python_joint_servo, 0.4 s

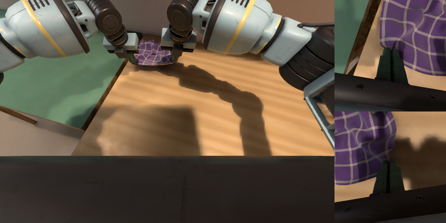R joints 117 14 -84 77 69 -82 66, 640 -32 868, 32 6 -95, -4 -100 -7, 2. L joints 119 31 -90 84 75 -74 51, 649 150 852, 32 -8 -94, -9 -99 5, 2. Torso joints 341. Base. Head 0 62. Camera 200 0 1223, 47 0 -88, 0 -100 0
right.servo_j([2.041, 0.239, -1.472, 1.336, 1.211, -1.428, 1.157])
right.gripper.move(0.002)
left.servo_j([2.069, 0.534, -1.565, 1.472, 1.302, -1.292, 0.894])
left.gripper.move(0.002)
torso.move(0.341)
base.move(0.000, 0.000, 0.000)
head.move(-0.001, 1.080)

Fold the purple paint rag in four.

right.servo_j([2.103, 0.299, -1.389, 1.362, 1.422, -1.530, 1.080])
right.gripper.move(0.000)
left.servo_j([2.151, 0.529, -1.505, 1.453, 1.505, -1.440, 0.869])
left.gripper.move(0.000)
